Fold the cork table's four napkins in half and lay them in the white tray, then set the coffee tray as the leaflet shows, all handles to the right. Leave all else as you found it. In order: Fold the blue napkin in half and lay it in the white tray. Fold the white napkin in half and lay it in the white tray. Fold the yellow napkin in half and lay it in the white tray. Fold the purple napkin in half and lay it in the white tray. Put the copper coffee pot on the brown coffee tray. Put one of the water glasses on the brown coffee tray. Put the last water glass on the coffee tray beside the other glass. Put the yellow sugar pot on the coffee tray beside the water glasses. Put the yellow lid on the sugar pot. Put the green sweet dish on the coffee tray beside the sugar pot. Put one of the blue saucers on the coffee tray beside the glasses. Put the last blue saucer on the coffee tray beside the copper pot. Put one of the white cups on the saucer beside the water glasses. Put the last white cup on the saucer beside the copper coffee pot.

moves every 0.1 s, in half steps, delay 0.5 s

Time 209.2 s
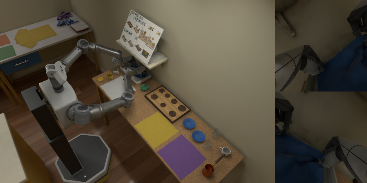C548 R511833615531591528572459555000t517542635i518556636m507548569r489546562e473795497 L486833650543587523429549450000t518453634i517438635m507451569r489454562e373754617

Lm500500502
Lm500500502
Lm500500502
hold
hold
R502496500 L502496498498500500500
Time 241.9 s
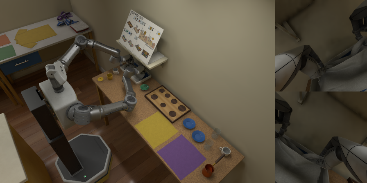C548 R508826610532588534570454554000t517541634i518556634m507549568r489547560e478798490 L482826645541588522428546449000t517459633i519443634m507451567r489454560e371744616

Rt501514495 Lt501489496
Rt501514495 Lt501489496
Rt501514495 Lt501489496
Rt501514495 Lt501489496
R500498498t501514495 Lt501489496
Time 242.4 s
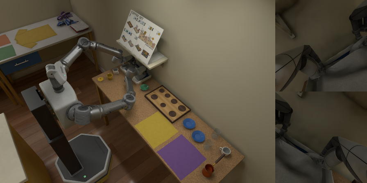C548 R512830614532589534570454554000t517541634i518556634m507549568r489547560e476797493 L486831649541589521428546448000t517459633i519443634m507451567r489454560e376747615

Rt501514495 Lt501489496
Rt501514495 Lt501489496
Rt501514495 Lt501489496
Rt501514495 Lt501489496
Rt501514495 Lt501489496
Rt501514495 Lt501489496
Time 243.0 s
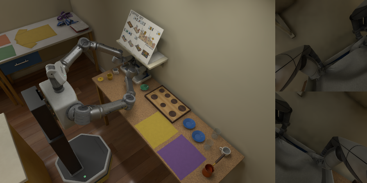C548 R512831614532589534570454554000t517541634i518556634m507549568r489547560e475797493 L486831649541589521428546448000t517459633i519443634m507451567r489454560e376748615

Rt501514495 Lt501489496
Rt501514495 Lt501489496
Rt501514495 Lt501489496
Rt501514495 Lt501489496
Rt501512496i502490496m500500501r500499501 Lt501491497i501508497m500500501r500500501
Rt500503498i500500499m500501503r500498504 Lt499499499i499499499m500499504r500501504
Rt499493500i499511501m500497507r500499506 Lt499508501i498489501m500500507r500500507
Rt498489500i498515501m500498510r500497508 Lt498511501i498486501m500501506r500502509
Rt498489501i498514501r500498507 Lt498510501m500501504r500502507
Rt499495500i499506500m500501505 Lm500500502
Lm500500502
Lm500500502
Lm500500502
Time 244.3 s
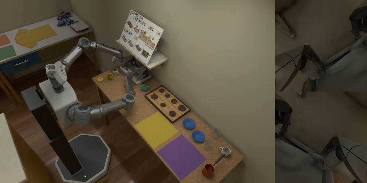C548 R512831614532589534570454554000t517538634i518562635m507547574r489545565e475797493 L486831649541589521428546448003t516463633i517437635m507451573r489455566e376748615

Lm500500502
R500498498 L502496498m500500502
R502498500 L504496501
R507496503 L507494503m500501501
R509494504 L507492503498500500500m500501501
R507490505 L507488503500500500500
R507484503 L505484503
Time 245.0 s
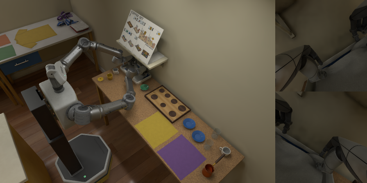C548 R512831614532589534570454554013t515530634i516571635m507547580r489543571e475797493 L486831649541589521428546448014t515470634i517429635m507452578r489457572e376748615

R504480499502502498500 L502482500502500498500
R499480496504502497500 L499480496
R495480495504500497500 L495480495502500498500
R494482491 L495480493503500495500
R492484489501500496500 L492484491503500495500
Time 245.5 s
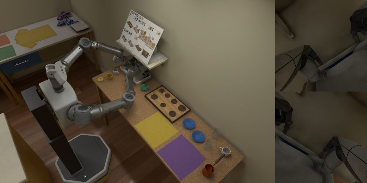C548 R514830615532589533570454554013t515530634i516571635m507547580r489543571e474796495 L488830650541589521428545448014t515470634i517429635m507453580r489457572e378747613

R490484492503500495500 L490486492504500497500
R492482491504500497500 L490484492504500497500
R492482489504500497500 L492482489
R492484489 L492482491501500496500
R492486491502500498500 L494484491
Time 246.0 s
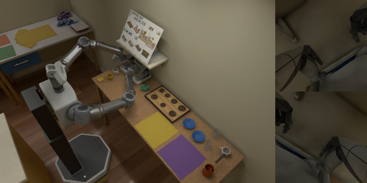C548 R514825615534588535570452553013t515530634i516571635m507547580r489543571e475795494 L488825650543587522429548449013t515470634i517429635m507453580r489457572e375745614

R495488495502500498500 L495490493502500498500
R495490495502500498500 L495492495
L495494495502500500500
Le509498496
hold
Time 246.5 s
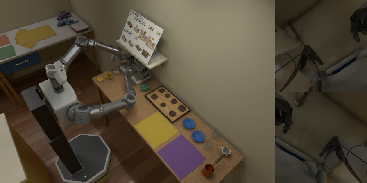C548 R512821613536586537568449552013t515530634i516571635m507547580r489543571e477795492 L486821649546586524430551450013t515470634i517429635m507453580r489457572e371744616

hold
hold
R489494484t499495500i500504500e507496495 L489494486t499504500i499496500
R476490470498500502500t499492500i500508500 L476490472498500502500t499508500i500492500
R465486456497500505500t498490500i500510500 L465486458497500505500t499510500i500490500
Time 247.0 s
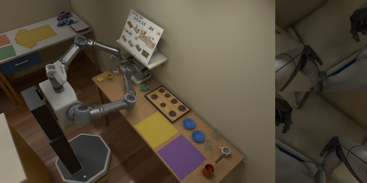C548 R511820613538585538567447552013t515530634i516571635m507547580r489543571e478795491 L485820648547585525431553450014t515470634i517429635m507453580r489457572e369744617

R455484448495500505500t498490500i500511500 L455484448497500507500t498510500i500489500
R450482441493500505500t499491500i500509500e519504470 L450484441495500507500t499508500i500491500
R445482437493502507500e519500470 L445484437495500507500i500495500
R447484435493502507500e517502470 L445484435496502509500
R448484433493500507500e515506471 L446484433494502509500t500501500
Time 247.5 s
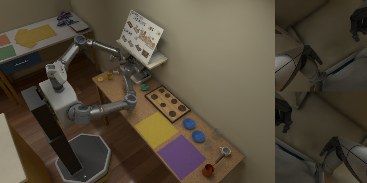C548 R509819610537585537568448552019t515526634i516575635m507547581r489543571e480795489 L483819645546585524431552450019t514474634i516425635m507453580r489457572e367742617

R451486428493500507500e514506469 L453486428494502509500
R458488423491502508500 L461490424494500509500
R468492419490502510500 L470492420492500512500e510470488
R476494417488500512500 L478496417491500514500e523470483
R487498415488500512500 L487500415491500516500e535472481
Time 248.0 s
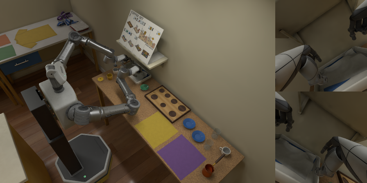C548 R495815595533588534571454553037t513514634i516588635m507547581r489543571e485797479 L469815630541588522428546449036t513485634i516413635m507453580r489457572e357734618

R493502414488500512500 L493502414491500514500
R497502411489500514500 L497502413491500514500
R497502411489500514500e516498438 L497502411491500514500
R499504413488500512500e516496436 L499502413491502514500
R502506414488500512500e512498435 L502506414491502514500
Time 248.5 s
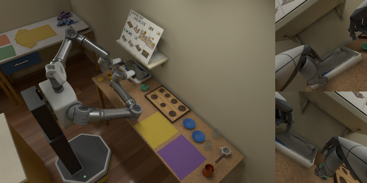C548 R484813575525593528574463556037t513514634i516588635m507547581r489543571e489799468 L458813610534593515424537446037t513486634i516413635m507453580r489457572e355726616

R507508413488500512500e510498427 L508508415490500512500
R514512414490500512500e507494421 L514510416492500512500
R520514417492500510500 L519514419494500509500
R525516418493500507500 L525518420495500507500
R529520421493502507500 L530520423495500507500
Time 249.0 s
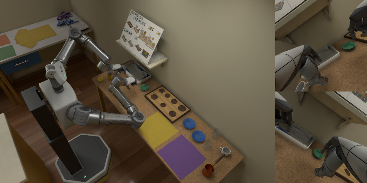C548 R483814551514597519578477559037t513514634i516588635m507547581r489543571e493800451 L457814587522597508420522444037t513486634i516413635m507453580r489457572e366721610

R532522424493502507500 L532520424495500507500e569518458
R532522424493500505500 L532522424495500505500e567518454
R533520426495500505500 L531520429495502505500e561522456
R528518435495500505500 L528518435495502505500e552522461
R524514446495500505500 L522514447494500503500
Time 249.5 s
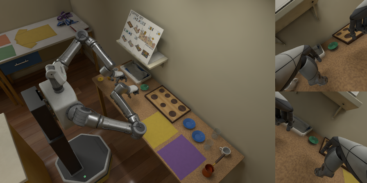C548 R486818528505599512579489560037t513514634i516588635m507547581r489543571e494799428 L461818564512599501419511443037t513486634i516413635m507453580r489457572e384722601

R517510460 L517512462496500503500
R511506471498500502500 L511508473
R503504485 L503502485
hold
hold
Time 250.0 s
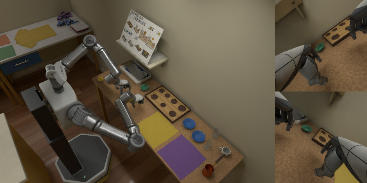C548 R495824508499600507580497560037t513514634i516588635m507547581r489543571e490795404 L469824544506600497418503443037t513486634i516413635m507453580r489457572e401726589

hold
hold
hold
L496500501
hold
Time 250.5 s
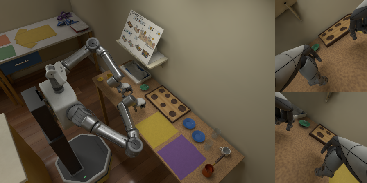C548 R498826501497600506580499560037t513514634i516588635m507547581r489543571e488792395 L472826537504600496418501443037t513486634i516413635m507453580r489457572e406729585

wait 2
B500498500
B500490500
R498498500 B500479500
B500469500
B500459500
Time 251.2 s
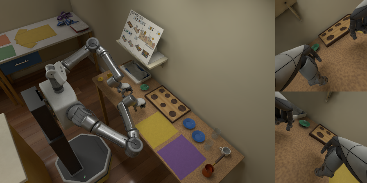C548 R498826501497600506580499560037t513514634i516588635m507547581r489543571e488792395 L472826538504600495418501443037t513486634i516413635m507453580r489457572e406729585

B500451500
B500445501
B500441500
B500438500
B500438500
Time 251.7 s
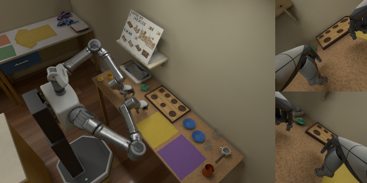C548 R504826494497600505580499560037t513514634i516588635m507547581r489543571e493792389 L478826530504600495418501443037t513486634i516413635m507453580r489457572e411729578

B500440500
B500443500
B500449500
B500456500
B500465500
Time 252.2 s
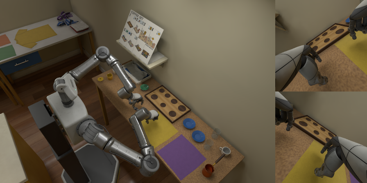C548 R524826469497600506580499560037t513514634i516588635m507547581r489543571e512792365 L498826505504600496418501443037t513486634i516413635m507453580r489457572e429729554

B500475500
B500487500
hold
hold
hold
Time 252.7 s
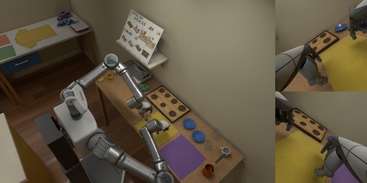C548 R541826447496600506580499560037t513514634i516588635m507547581r489543571e530792343 L515826483504600496418501443037t513486634i516413635m507453580r489457572e447729532

hold
hold
hold
hold
hold
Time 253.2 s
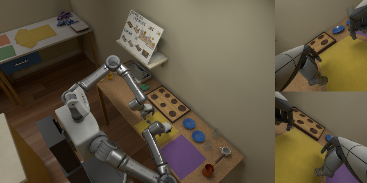C548 R543826444497600505580499560037t513514634i516588635m507547581r489543571e534792338 L517826480504600495418501443037t513486634i516413635m507453580r489457572e451729527

R496504499 L496504499
R497512496 L497512496
R497522494 L497524494498500502500
R495530493 L495530493
R495532495 L495532495498500500500
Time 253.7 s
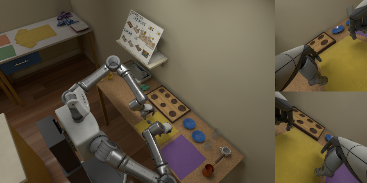C548 R544826443497600506580499560037t513514634i516588635m507547581r489543571e534792337 L518826479504600496418501443037t513486634i516413635m507453580r489457572e451729526

R495532495 L495532497
R496524499500500498500 L495524497
R496514501 L498514498500500500500
R496504501
hold
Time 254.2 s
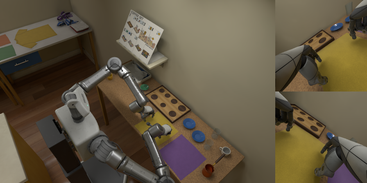C548 R543832442497600506580499560037t513514634i516588635m507547581r489543571e532795336 L517832478503600495418499443037t513486634i516413635m507453580r489457572e453732526

L496498501
hold
R498500500
R498502500 L498502500
R496504501 L498506500
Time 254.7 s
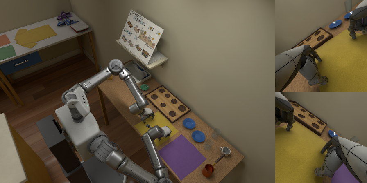C548 R543837442497600505580499560037t513514634i516588635m507547581r489543571e530798335 L517837477503600494418499443037t513486634i516413635m507453580r489457572e455736525

R496506501 L498508498
R498506500 L498508498
R498508500
hold
R498508500 L498508500
Rt500500501 Lt500501500
hold
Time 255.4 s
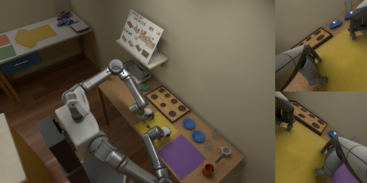C548 R543838442497600506580499560038t513514634i516588635m507547581r489543571e530799335 L517838477503600494418499443037t513486634i516413635m507453580r489457572e455737525

Li500499501
R498506500 L498506500
hold
hold
L496506499
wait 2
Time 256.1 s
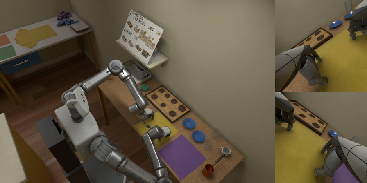C548 R543838442497600505580500561037t513514634i516588635m507547581r489543571e530799336 L517838477504600495418500443037t513486634i516413635m507453580r489457572e455737525

Lt500498500i501503500r500500499
Lt500494499i501508499m500500497r500500497
Lt500493499i501509499
Lt500495500m500500496r500500497
R498506498500502500500 L496506499500500500500i500507500m500500497r500500497
Lt499501500i500506500m500500497r500500497
Rt500498499i500498500 L496508499t499500500r500499498
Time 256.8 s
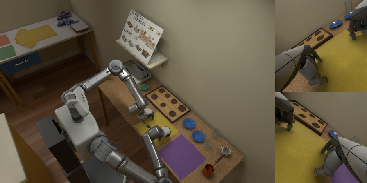C548 R543838442497600505580500561037t513514634i516588635m507547581r489543571e530799336 L517837477504600495418500442036t513486634i516413636m507453580r489457571e455737525

Rt500504500i500493500m500500498r500500499 Lr500499500
Rt500509499i500488499m500500496r500500497 Lm500500501r500500501
Rt501512499i501486499 Lm500500502r500500502
Rt501510499i501491499m500500497r500500497 Lm500500503r500500502
Rt500500501i499509501m499499503r500500503 Lr500500502
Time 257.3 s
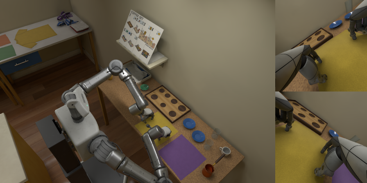C548 R543838442496600505580500560037t513514634i517588635m507547581r489543571e530799336 L517838478504600495418501442028t514480633i516419635m507453574r489456566e455737525

Rt500497500i499513501 Lt499502500i500502500m500500502
Rm500500503 Lr500501502
Rt500497500i500508500 Lm500500501
Ri500508500 Li500501500m500500501r500500501
Ri499507500
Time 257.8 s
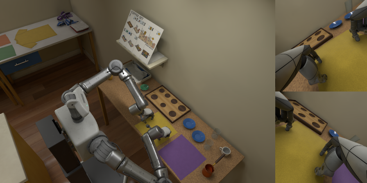C548 R542838442496600505580500560029t513517634i517575634m507547576r489543568e530799335 L517838478504600495418501442028t514480633i516418635m507453576r489456568e455737525

R498504500i499504500
Rt499497500
hold
Rt500499500i500500501 Lt500500501i500503500
R498506500t500503500i500495500 Lt500495500i501507499m500500499r500500499
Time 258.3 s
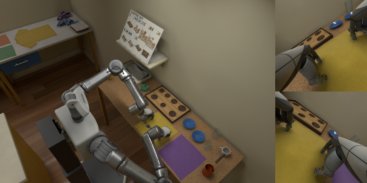C548 R543838442496600505580500560037t513515634i517588635m507547580r489543572e530799336 L517838478504600495418501442028t514480633i516419635m507453578r489457570e455737525

Lt500490499i501512498m500500497r500500497
Ri500495500 Lt501487498i502515497
Ri500495500 L498506500t501487498i501511498m500500497r500500497
Lt501487498i501507499m500500497r500500497
R500500500i500495500 L500500500500500500500t501487498i500504500m500500497r500500497
Lt501487498i500504500m500500497r500499497
R498500500t501503500i501494500 L498498500t500492499i500505500m500500497r500499497
Rt500503500i500494500 Lt499495499i500505499m500500497
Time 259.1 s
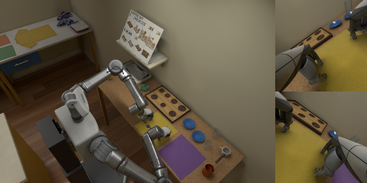C548 R543838442497600505580500560035t513515634i516586635m507547580r489543572e530799336 L517838477503600495418500443018t514476633i518432633m507453576r489456567e455737525

Lt499495499i500505499m500499498r500499498
Rt500503500i500494499 Lt499495499i500505499m500499498
Rt500503500i500493499 Lt499496500m500498499r500499499
Rt501504500 Lt498508504i498492504m500500512r500502511
Ri500496500 Lt499505503i499495503r500502511
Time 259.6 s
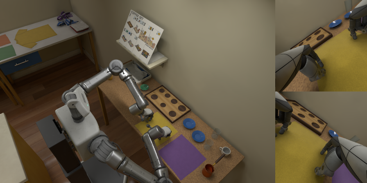C548 R543838442497600505580500560031t513517634i516582636m507547580r489543572e530799336 L517838477503600494418499443000t517461631i518440633m507453570r489455562e455737525

R498494500t500499500i500508500 L498494500t498509502i498489502m499500506r500501506
R496478501500498500500t499495500i500512500 L498478500500500498500t498511501i499486501m499500502r500500502
R496468499500498502500t499492500i500513500 L498466500t498512500i499485500
R496476499 L496476501t498511500i499488500
Lt499510500i500490500
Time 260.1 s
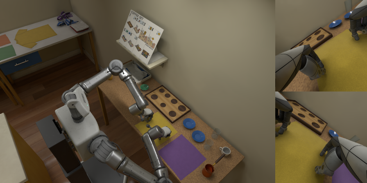C548 R543838442496600505580500560024t514520634i516574635m507547580r489543572e530799336 L517838477503600494418499443000t517461633i518440634m507453575r490456567e455737525

Lt498510500i500490500
Lt499508500i500492500
hold
Rt500501500
hold
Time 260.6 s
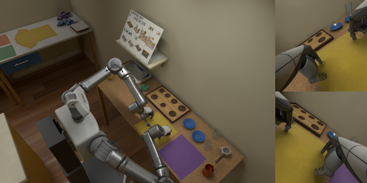C548 R543833442495600505580501561038t513514634i516588635m507547580r489543572e531796335 L517833477504600494418500443024t514477634i516421635m506453580r489457571e454734526

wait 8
R496504501 L498504500
R498512500 L498512500
R498514500 L498516500
R498512500 L498514500
R498508500
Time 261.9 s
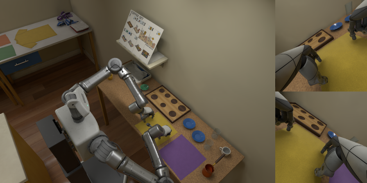C548 R543833442495600505580501561038t513514634i516588635m507547580r489543572e531796335 L517833477504600494418500443038t513486634i516412635m506453580r489457571e454734526

L496500499
hold
hold
L498500500
R496500501 L498502500
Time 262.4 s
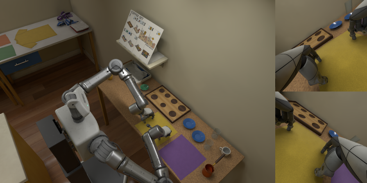C548 R543837442495600505580501561038t513514634i516588635m507547580r489543572e531798335 L517837477504600494418500443038t513486634i516412635m506453580r489457571e455736525

R496504501 L498506500
R498504500 L498508500
R498504500 L498506500
R496506501 L498508498
R496510501500502500500t499499500i500498500
Rt500503500i501494500m500500499r500500499 L498506500
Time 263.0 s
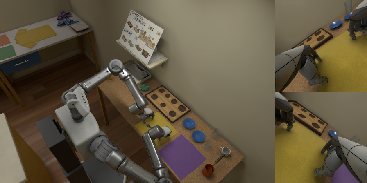C548 R543837442495600505580501561038t513514634i516588635m507547580r489543572e530798335 L517837477504600494418500443038t513486634i516412635m506453580r489457571e455737525

R496508501t500508500i501490500m500500496r500500497 L498506500
Rt500509500i501489500 Li500501500
Rt500508499m500500497r500500497 Lt500501499
Rt500506499i500493499m500500497r500500497
R498506498t500504500i500495500m500500497r500500497 Lt500501500
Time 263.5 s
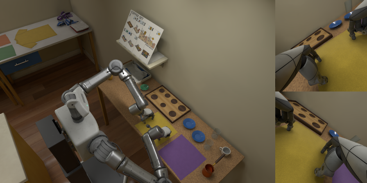C548 R543838442496600505580500560038t513514634i516588635m507547580r489543572e530799335 L517838477504600494418500443037t513486634i516411635m506453580r489457571e455737525

R496506499m500500497r500501497
Rt499500500i500496500m500500499 L496508499
Rm500500501r500501501
Rm500500503r500500502 Lt500499500i501504500
Rm500500503r500500503 L498508500t500494500i501509500m500500497r500500497
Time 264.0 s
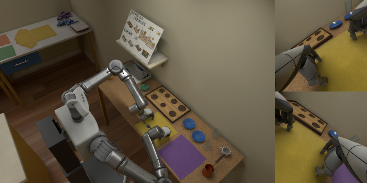C548 R543838442496600506580500560030t513519633i516584635m507547575r489543567e530800336 L517838477504600494418500443038t513487633i516412635m506453580r489457571e455738525

Ri500497500m500500503 Lt500492500i501511500
Rt500501500i501496499r500499502 Lt500490499i501512499m501500497r500500497
R496508499t500506500i501491499 Lt500487499i501514499m501500497r500500497
Rt500511499i501486498m500500497r500500498 Lt501486499i501514498m500500497r500500497
Rt500513498i501485498r500500497 Lt501485498i501513498m500500497r500500497
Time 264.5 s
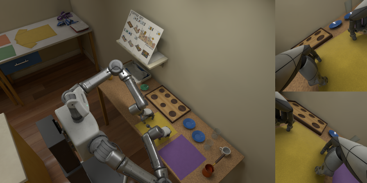C548 R543838442496600506580500560030t513519634i516584636m507547575r489544566e530800336 L517838477504600494418500443038t513486634i516412635m506453580r489457571e455738525

Rt501514498i501488498m500500497r500500497 Lt501486498i501511498m500500497r500499497
Rt501514498i501492499m500500497r500501497 Lt501485498i501507499m500500497r500499497
Rt501513498i501494499m500500497r500501497 L503506504t501485498i500505499m500500497r500499497
Rt501513498i501495499m500500497r500501497 Lt501485498i500504500m500500497
Rt501513498i500495499m500501497r500501497 Lt501485498i500504500m500499497r500499498
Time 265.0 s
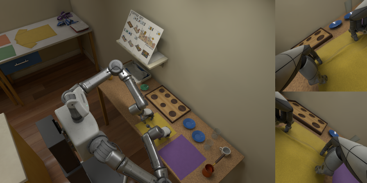C548 R542838442496600505580500560023t514522634i517574634m507547575r489544567e530800335 L517838477504600494418500443026t513481634i517426634m507453574r489457566e455738525

R500506502t501512498i500496499 Lt501486498i500504500
Rt500509498i500496499m500501498r500501499 Lt501485497i500504499m500499499r499498499
Rt500509498i500496500 Lt501487498i501505499
Rt499505499 Lt501488498
Rt499505499i500496500 Lt500491498i500504499
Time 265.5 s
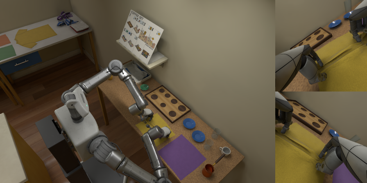C548 R542838442495600505580501560008t515531633i519563632m507547570r489545562e530800336 L516838477503600494418499443014t514475633i518436633m507453569r489455561e455738525

Rt500506499i501495499 Lt501490498i500503500
Rt500507499 Lt500491498i500503500
Rt500507499i501495499 Lt500493498
Rt500506498i501494498 Lt500492498i500503499
Rt500506498 Lt500492498i500504499
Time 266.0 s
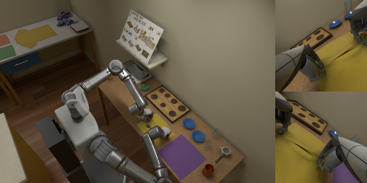C548 R543838442496600505580500560000t517539632i518559632m507548567r489546561e530800336 L517838477503600494418499443002t516465633i519442632m507452568r488453560e455738525

Rt500507498i501493498 Lt500492498
R498506498t500507498i500493498 Lt500492498i501504499
Rt500507498 L500504500t500491498i501505498
Rt500507498i501492498 Lt500491498
Rt500508498 Lt500491497
R498508498t500508497i501492497 Lt500491497
Rt500509497i501491496 Lt500491497
Rt500509497 Lt500491497
Rt500509497i501491497 Lt500491497
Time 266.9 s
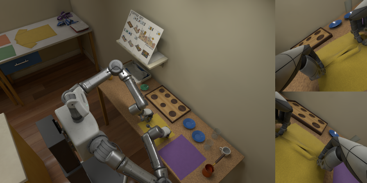C548 R543838442496600506580500560000t517542632i518558633m507548567r489546561e530800336 L517838477504600494418500443000t517460632i519444633m507452568r488453560e455738525

Rt500509497 Lt500491497
Rt500509497 Lt500491497
Rt500509498 Lt500491497
Rt500509498 Lt500491497
R497506496t500509497 Lt500491497
Rt501509497i502490497 L500502500t500491497
R498504498t501509497 L500500500t500491497
R498500498t501509497 L500496500t500491497
R497496496t500510497i501489496 L500492500t500491497
R497492496t500510497 L498488500t500491498
R496488499t501511497 L496486501t500491498i501506498
R496486501t501511496i502489496 L496486501t500491497
